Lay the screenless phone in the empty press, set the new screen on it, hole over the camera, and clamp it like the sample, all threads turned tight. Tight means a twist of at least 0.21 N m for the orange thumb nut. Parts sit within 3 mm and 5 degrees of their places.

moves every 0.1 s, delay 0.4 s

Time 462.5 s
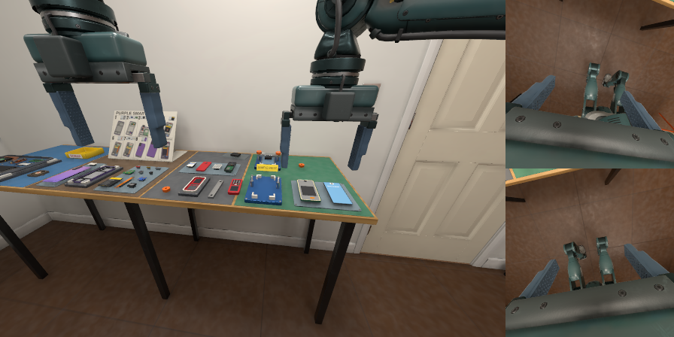C525 R530530318499600500600501492110e587489271 L450519312500600500600500492110e398489264

hold
B503500500
B511500499
B523499498
B534499496
B545499495
B553499495
B560498495
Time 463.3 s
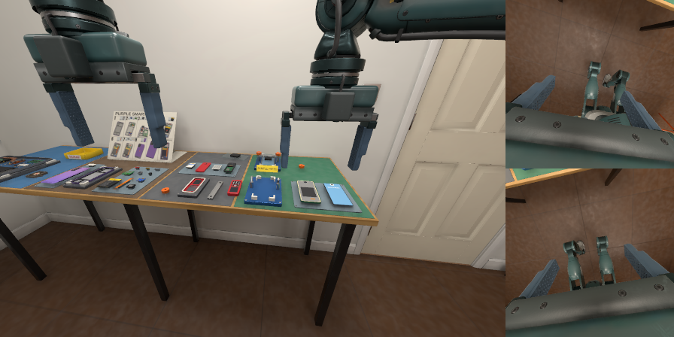C525 R530530318499600501600501492110e586489271 L450519312501600500600500492110e398489263

B564498494
B567498493
B568498493
B567497493
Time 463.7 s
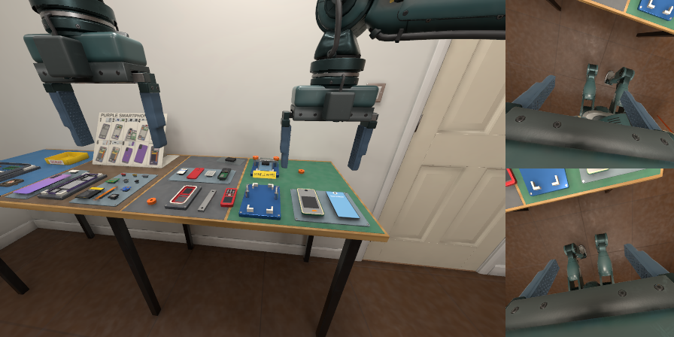C525 R530530318499600501600501492110e586489268 L450519312501600500600499492110e398489261

B563498494
B558498494
B551499495
B542499496
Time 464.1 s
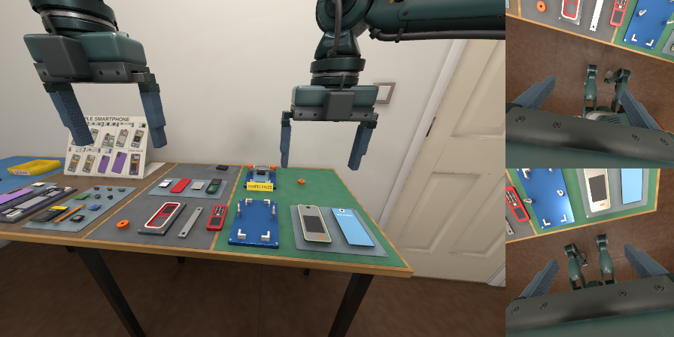C525 R530530318499600500600501492110e586489268 L450519312501600500600499492110e398489260

B532499497
B521499498
B510499499
hold
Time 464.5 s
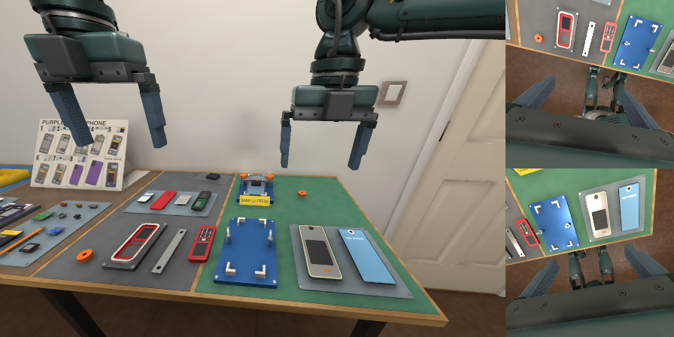C525 R530531318499600500600501492110e586489269 L450519312500600500600500492110e398489261

hold
hold
hold
hold
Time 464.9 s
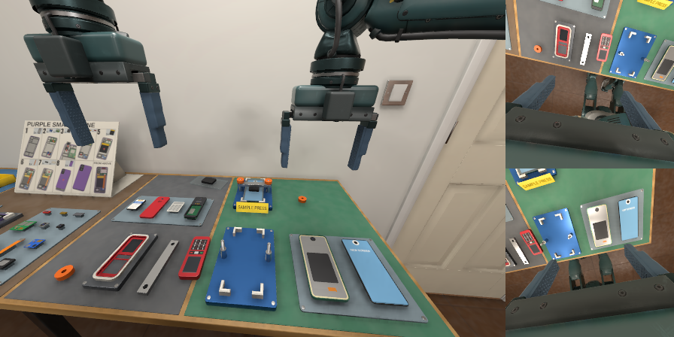C525 R530531318499600500600501492110e586489271 L450519312500600500600500492110e398489264

hold
R502510498500500500476 L493500503e495506504
R505522496 L485500508e491512508
R509535494 L475500513
R511543492 L468500516
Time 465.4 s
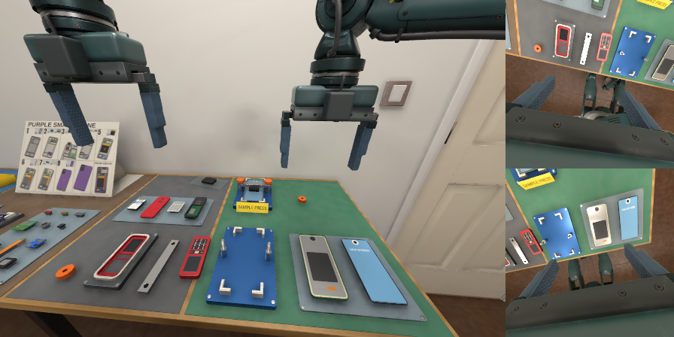C525 R530530318499600500600501492110e587489271 L450519312500600500600500492110e398489264

R512548490e520513500 L465500517
R512549490e518512499 L465500517
R513549490e516513501 L471500514
R513549490e515515502 L480500510500500501500
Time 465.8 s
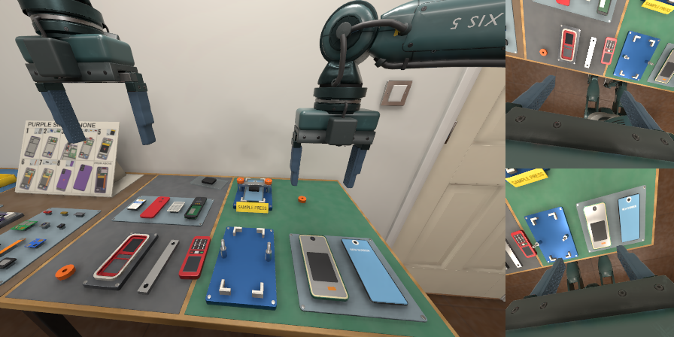C525 R532541316500600500600501492086e591491271 L442519316501600500600499492110e395492266

R511548491 L490500505
R509547492499500500500
R506536495
R503525498
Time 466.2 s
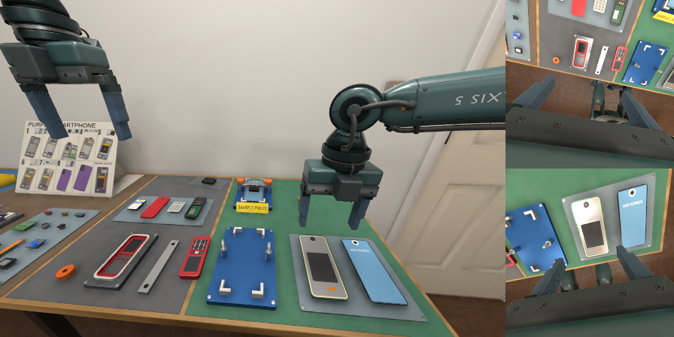C525 R537562313500600500600500492086e599497271 L429519322501600500600499492110e391497267

R501514499 L500499500
R500508499
Re497497500
hold
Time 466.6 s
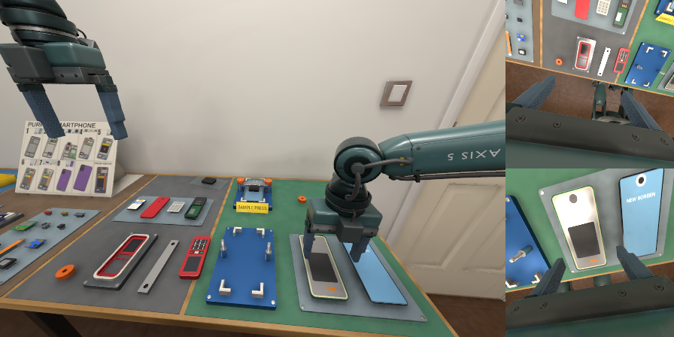C525 R541579310500600500600500492086e603504273 L428519323500600500600500492110e391497267

hold
hold
R497509500501500500500
R494518500
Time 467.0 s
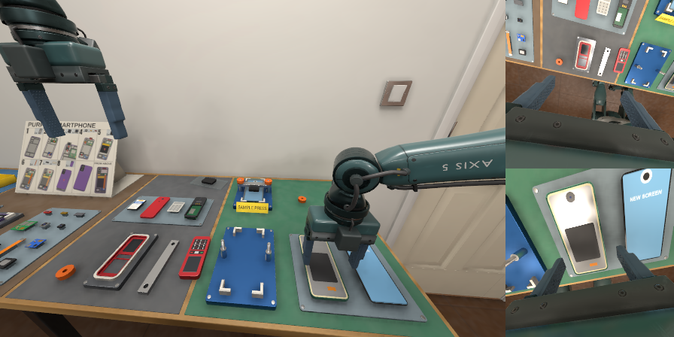C525 R541583310500600500600500492086e603505275 L428519323500600500600500492110e391497267

R495522499
R497519499
R499511500
R500504500
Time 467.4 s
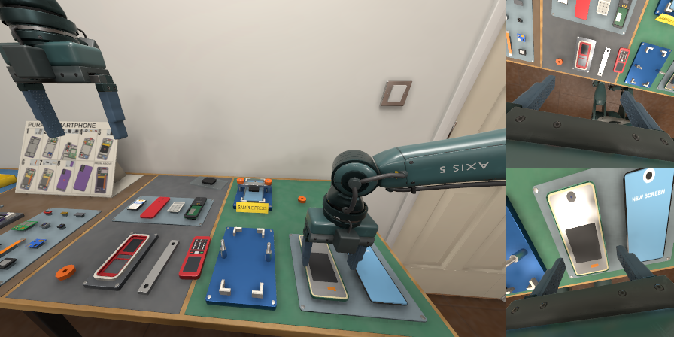C525 R540585310500600500600500492086e602505275 L428519323500600500600500492110e391497267

hold
R500500500500500500460
R500500500500500500460
R500500500500500500460
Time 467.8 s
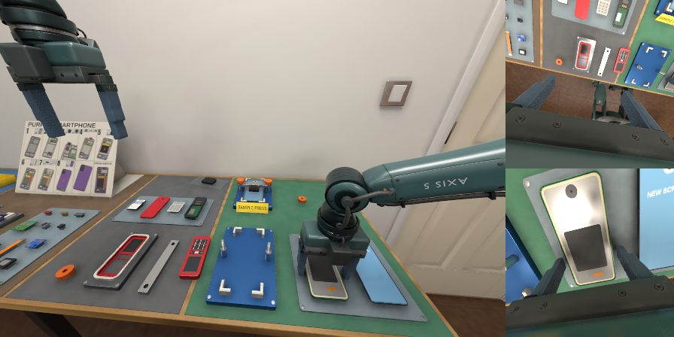C525 R539591309500600500600500492086e601507279 L428519323500600500600500492110e391497267

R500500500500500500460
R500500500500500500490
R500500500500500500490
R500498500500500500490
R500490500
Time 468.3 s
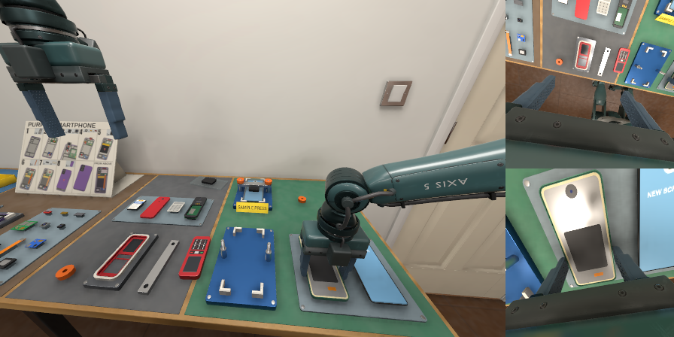C525 R539592309500600501600500492074e601507279 L428519323500600500600500492110e391497267

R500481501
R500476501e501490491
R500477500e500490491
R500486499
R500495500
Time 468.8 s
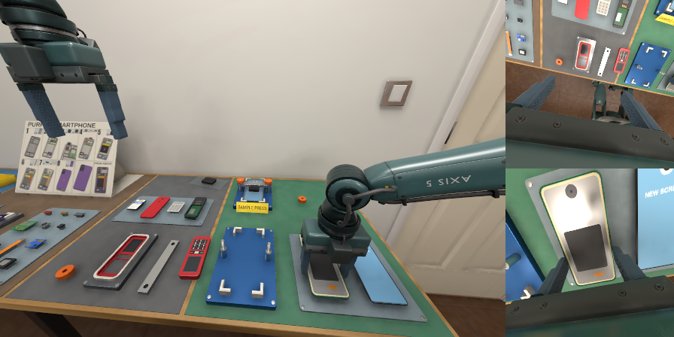C525 R539589309500600501600500492074e601507278 L428519323500600500600500492110e391497267

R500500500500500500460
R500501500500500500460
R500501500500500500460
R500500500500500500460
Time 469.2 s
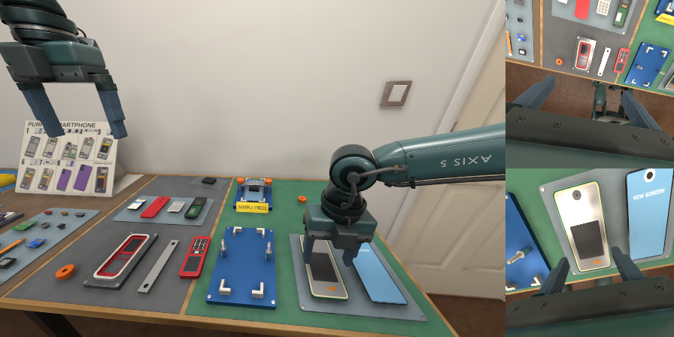C525 R539581309500600501600500492067e602503275 L428519323500600500600500492110e391497267

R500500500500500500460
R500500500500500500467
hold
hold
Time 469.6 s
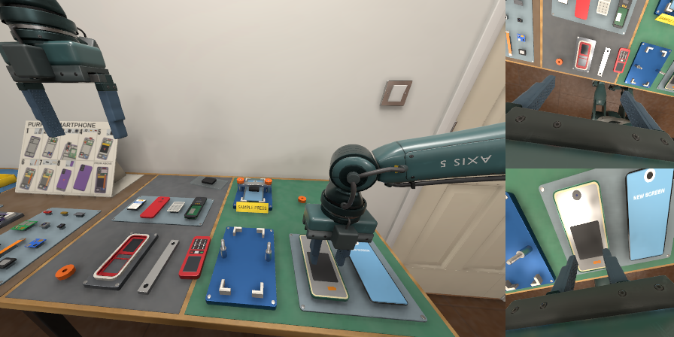C525 R539581310500600501600500492038e602503275 L428519323500600500600500492110e391497267

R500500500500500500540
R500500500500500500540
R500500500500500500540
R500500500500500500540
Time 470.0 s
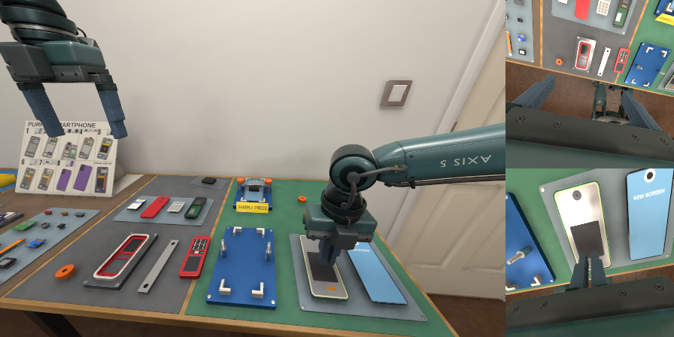C525 R539581310500600501600500492002e602503275 L428519323500600500600500492110e391497267

R500500500500500500540
R500500500500500500540
R500500500500500500540
R500500500500500500540
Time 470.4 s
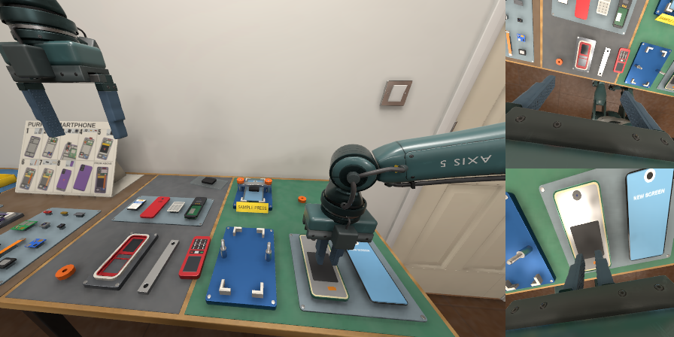C525 R539581310500600501600500492023e602503275 L428519323500600500600500492110e391497267

R500500500500500500532
hold
hold
hold
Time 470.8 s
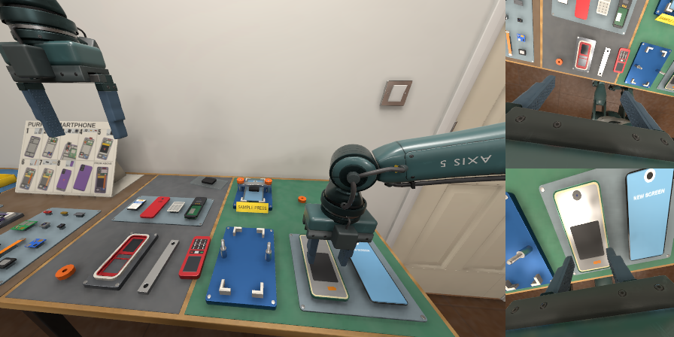C525 R539581310500600501600500492059e602503275 L428519323500600500600500492110e391497267

hold
hold
R500511499
R500521499500501500500
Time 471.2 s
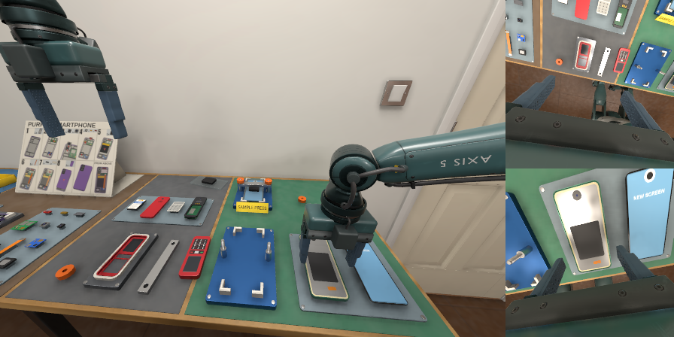C525 R539581310500600501600500492086e602503275 L428519323500600500600500492110e391497267

R500525499
R500521500
R500513500
hold
hold
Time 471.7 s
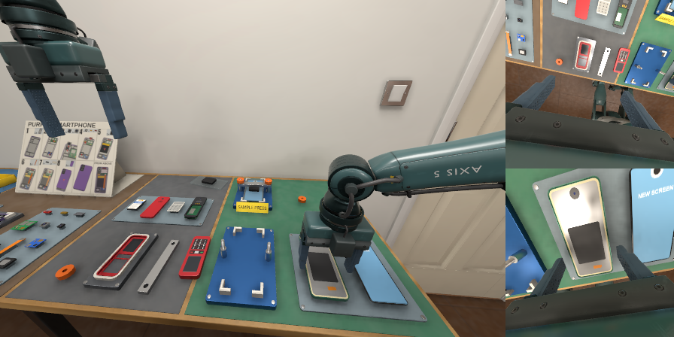C525 R539587309500600501600500491086e601505276 L428519323500600500600500492110e391497267

R500499500500500500460
R500500500500500500460
R500500500500500500460
R500500500500500500460
R500500500500500500490
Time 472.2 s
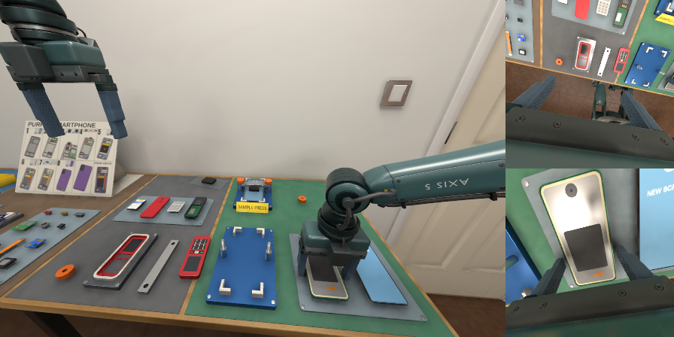C525 R539591309500600501600500491086e601507278 L428519323500600500600500492110e391497267

R500500500500500500490
R500498500500500500490
R500490500
R500481501e501491492
R500476501e501489491
R500477500e501491492
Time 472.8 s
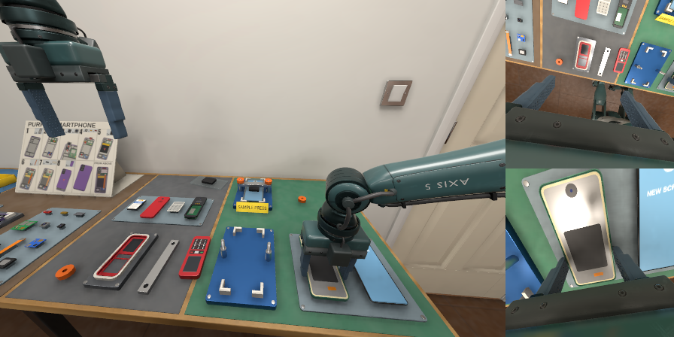C525 R539591309500600501600500491074e601507278 L428519323500600500600500492110e391497267

R500485500
hold
hold
hold
